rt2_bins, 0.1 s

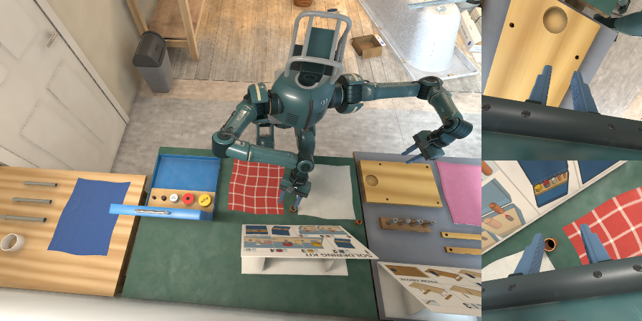R 497 -155 940, 43 -24 -87, -47 -88 1, 53. L 385 374 990, 1 -26 -96, -100 -2 -1, 30. Base. Camera 756 -372 1899, -45 5 -89, 13 99 -1

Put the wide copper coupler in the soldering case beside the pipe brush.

0 129 134 125 128 128 128 133 128 128 128 128 128 128 186 128 128 128
